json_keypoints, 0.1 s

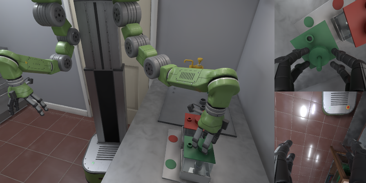R 373 -265 972, 0 0 -100, 0 100 0, 126, tips 18 -74 147, 18 74 147, -18 74 147, -18 -74 147. L 544 522 973, 0 0 -100, -74 68 0, 51, tips 19 33 147, 18 -33 146, -18 -34 146, -18 34 147. Base. Camera 974 294 1454, -85 -5 -52, -5 100 -1
{"right": {"points": [373.5, -265.3, 1092.2, 373.3, -338.5, 972.2, 373.3, -192.4, 972.2], "thumb": [18.4, -73.8, 146.7], "index": [18.4, 73.7, 146.7], "middle": [-18.4, 73.7, 146.7], "ring": [-18.4, -73.7, 146.7]}, "left": {"points": [543.3, 521.6, 1093.3, 517.8, 545.8, 973.2, 569.8, 497.8, 973.4], "thumb": [18.6, 33.4, 146.6], "index": [18.4, -33.5, 146.1], "middle": [-18.4, -33.5, 146.1], "ring": [-18.4, 33.6, 146.7]}, "base": [0.0, 0.0, 0.000]}

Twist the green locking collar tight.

{"right": {"points": [373.9, -265.5, 1092.1, 373.5, -338.6, 972.1, 373.5, -192.5, 972.1]}, "left": {"points": [543.5, 521.9, 1094.1, 509.0, 529.7, 974.0, 578.4, 514.7, 974.1], "thumb": [18.5, 34.0, 145.9], "index": [18.4, -33.2, 146.1], "middle": [-18.4, -34.2, 146.1], "ring": [-18.4, 33.6, 146.3]}}
